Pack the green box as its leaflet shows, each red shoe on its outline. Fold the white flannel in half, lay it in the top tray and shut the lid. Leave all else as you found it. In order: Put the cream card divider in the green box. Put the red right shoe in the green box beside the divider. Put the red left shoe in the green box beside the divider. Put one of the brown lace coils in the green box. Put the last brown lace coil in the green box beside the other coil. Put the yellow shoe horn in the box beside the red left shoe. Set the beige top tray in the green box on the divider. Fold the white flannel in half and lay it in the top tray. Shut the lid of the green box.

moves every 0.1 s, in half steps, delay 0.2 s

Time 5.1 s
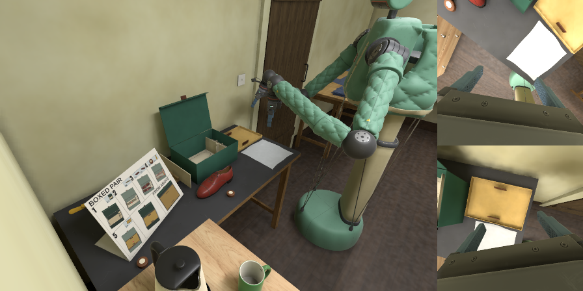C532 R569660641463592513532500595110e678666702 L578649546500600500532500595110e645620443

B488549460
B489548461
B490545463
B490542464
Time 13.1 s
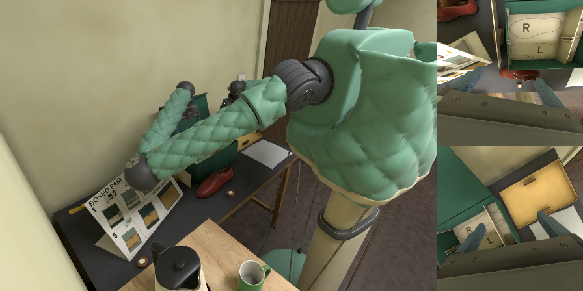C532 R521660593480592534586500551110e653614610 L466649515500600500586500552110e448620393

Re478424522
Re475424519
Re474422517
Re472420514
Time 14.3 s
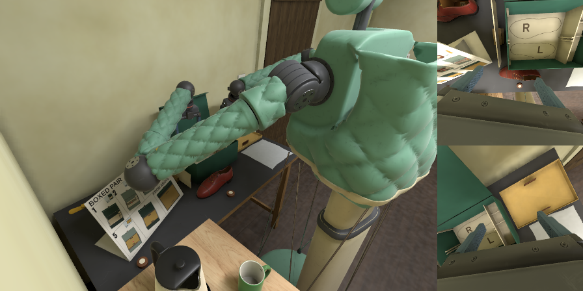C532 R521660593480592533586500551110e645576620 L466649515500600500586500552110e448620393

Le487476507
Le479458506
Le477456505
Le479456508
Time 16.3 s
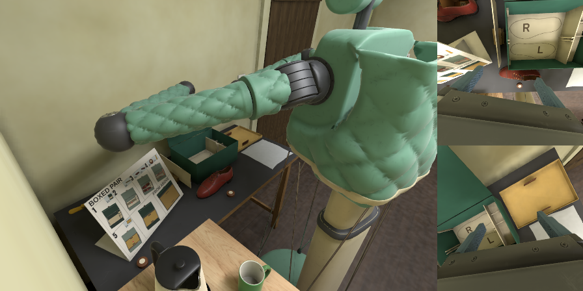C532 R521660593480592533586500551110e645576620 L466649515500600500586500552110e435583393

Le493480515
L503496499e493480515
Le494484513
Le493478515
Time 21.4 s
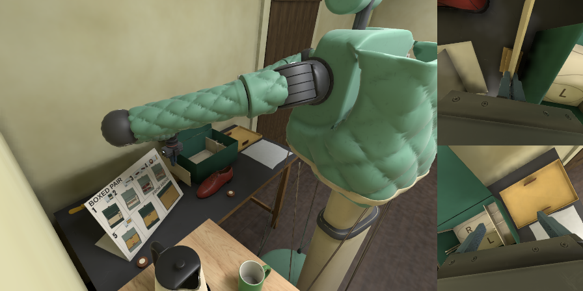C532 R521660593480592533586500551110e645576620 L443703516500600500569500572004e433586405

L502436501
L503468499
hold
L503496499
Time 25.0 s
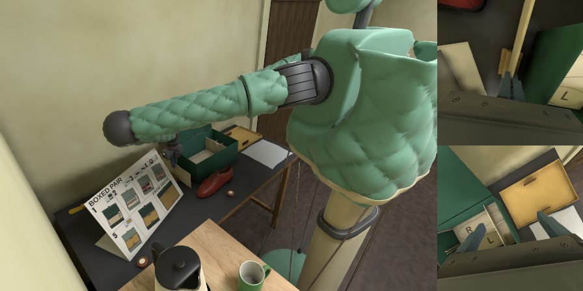C532 R521660593480592533586500551110e645576620 L443708517499600500569500572003e433588407

L502422501
L503424499
L504438501
L504456501
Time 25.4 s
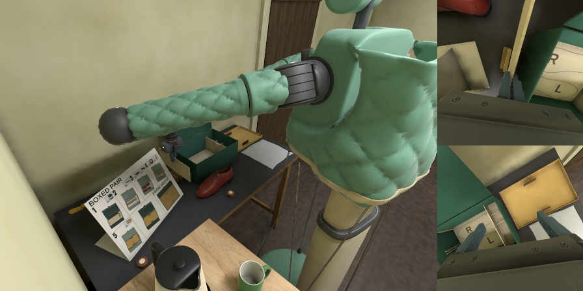C532 R521660593480592533586500551110e645576620 L443696516499600501569500572003e433583403

L503478499
hold
hold
L508484494500506500500
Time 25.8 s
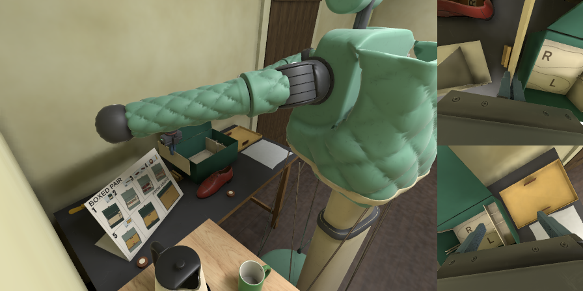C532 R521660593480592533586500551110e645576620 L443686517499600501569500572003e433580400

L517466486500512500500
L526444477500522500500
L532426470500530500500e501470477
L536416467498536499500
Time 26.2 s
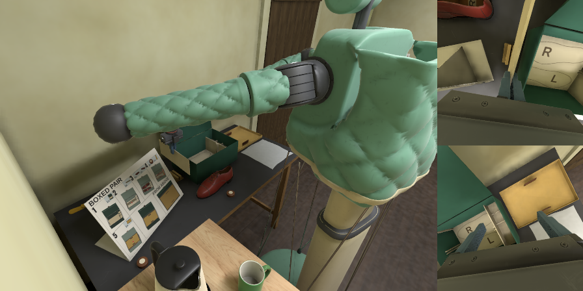C532 R521660593480592533586500551110e645576620 L445682515500600500574500568003e433579398

L538412466498538499500
L541414465500536500500
L540416467500536500500
L540424481500538500500
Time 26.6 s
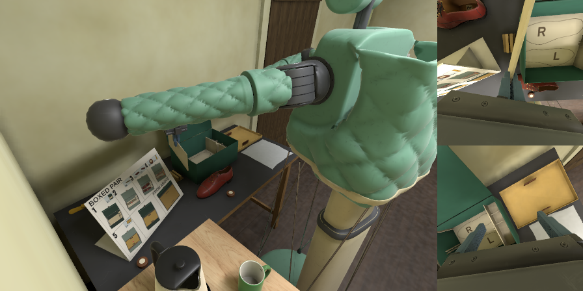C532 R521660593480592533586500551110e645576620 L452665508500600500589500546003e434572389

L540436500498538499500
L542458532498538499500
L543478562500538500500
L544492581500538500500e476518603
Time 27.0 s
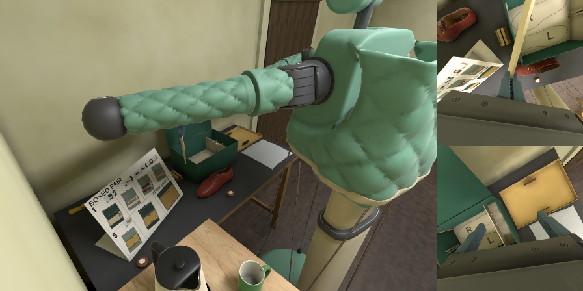C532 R521660593480592534586500551110e645576620 L460650505500600500598500520003e436568383

L542496587500536500500
L545496590500536500500
L546496588500536500500
L544496585502538501500
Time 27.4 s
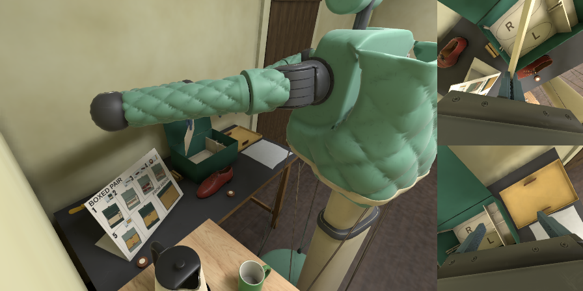C532 R521660593480592533586500551110e645576620 L469649523500600500600500492003e431571401

L543498583502538501500
L538510577502538501500e502516606
L531528562500536500500
L521552538500536500500
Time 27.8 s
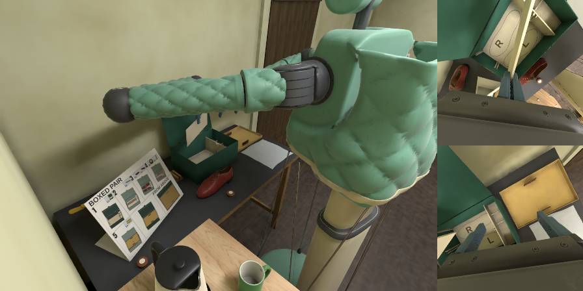C532 R521660593480592533586500551110e645576620 L478649541500600500593500464003e430575423

L512574516502536501500
L505580504502534501500
L503574499500530500500e507532523
L503568497500520500500e507526523
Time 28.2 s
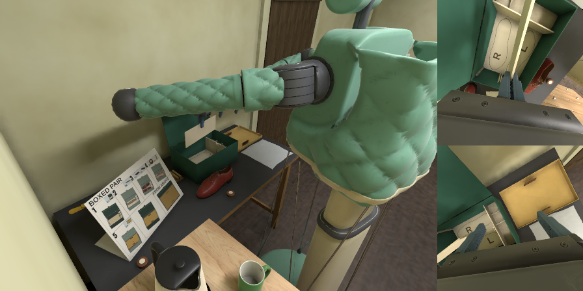C532 R521660593480592533586500551110e645576620 L481663549500600500580500441003e431580435

L503558499502508501500e507524519
L504550499
L504542499
L502520501
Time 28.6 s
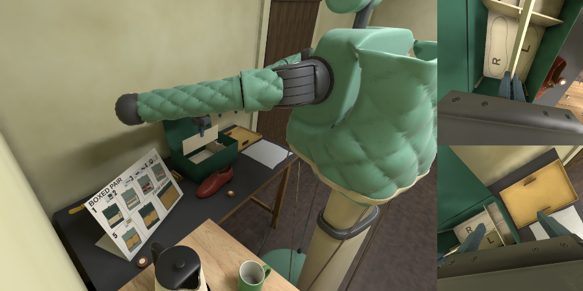C532 R521660593480592534586500551110e645576620 L481675549500600500573500431003e432585437

L503504499
hold
hold
L498502493
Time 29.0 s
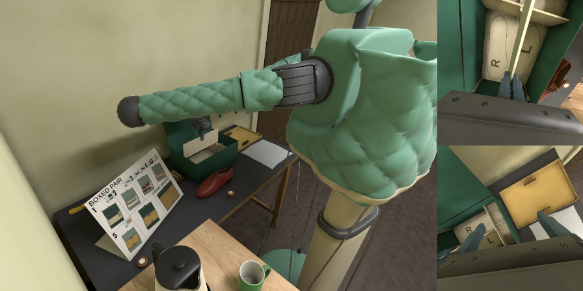C532 R521660593480592533586500551110e645576620 L481682549500600501573500431003e432587438

L495508490
L496512492
L501514498
L501518498
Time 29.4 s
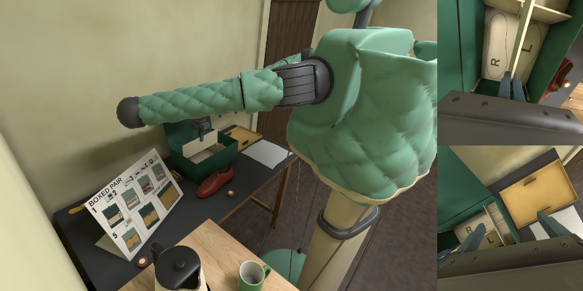C532 R521660593480592533586500551110e645576620 L480683548501600501573500431003e432588437

L501522498
L501536498
L503552499
L503564497e511530526
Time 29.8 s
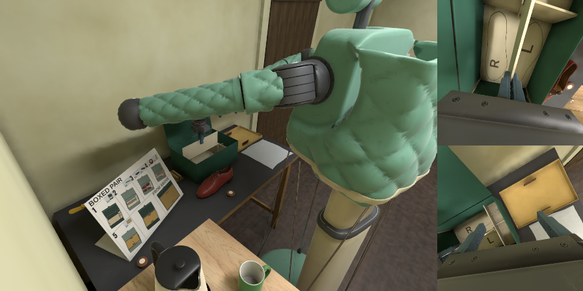C532 R521660593480592533586500551110e645576620 L480688548501600501573500431003e433589437

L501568496e512530529
L501564498
L503554499
L503538499
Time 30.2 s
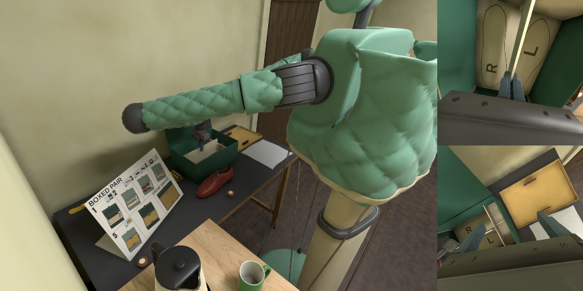C532 R521660593480592533586500551110e645576620 L480702547501600501573500431003e434595440

L503522499
L503508499
hold
hold
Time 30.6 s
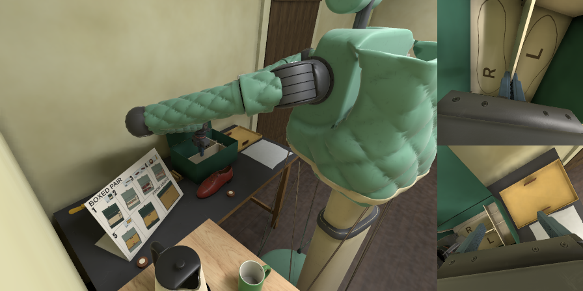C532 R521660593480592533586500551110e645576620 L480709548500600501573500431003e436599441

hold
L503498499500500500522
hold
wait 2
L503496499
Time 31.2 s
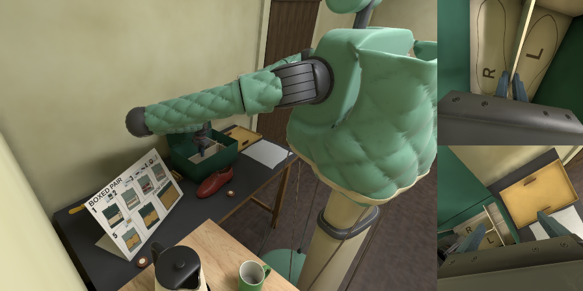C532 R521660593480592533586500551110e645576620 L480710547500600501573500431022e436599442

hold
L503486499
L503470499
L503452499
L503438499
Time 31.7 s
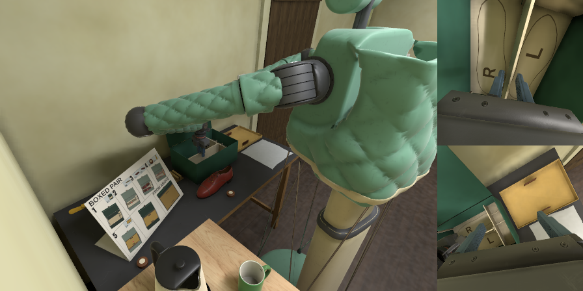C532 R521660593480592533586500551110e645576620 L480708547500600501573500431025e436599441

L503422499e491470501
L501408498e490462499
L485410493498502499500e489462488
L460428479e490466472
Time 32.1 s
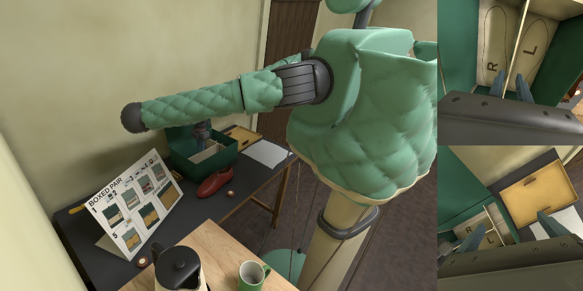C532 R521660593480592533586500551110e645576620 L480694547500600501573500431025e434594439

L436454465e491472455
L415480456e494478448
L404498451499502502540
L404510453499502502540
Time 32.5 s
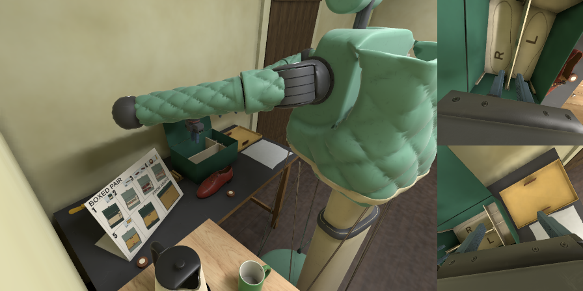C532 R521660593480592533586500551110e645576620 L469682542501600500572500431025e431585430

L406514453500500500540
L402516452500500500540
L406514451500502500527e501492469
L404514451e501490471
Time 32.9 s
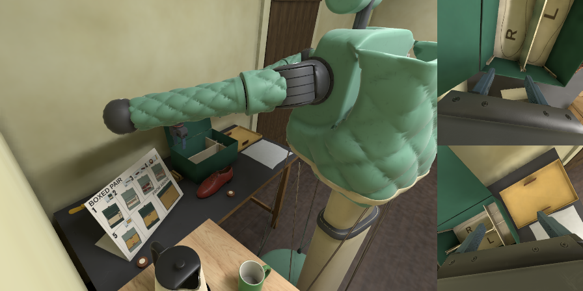C532 R521660593480592533586500551110e645576620 L448685532501600500572499430074e431582417

L406512453e502498482
L404514451e502498480
L403514450
L404514451
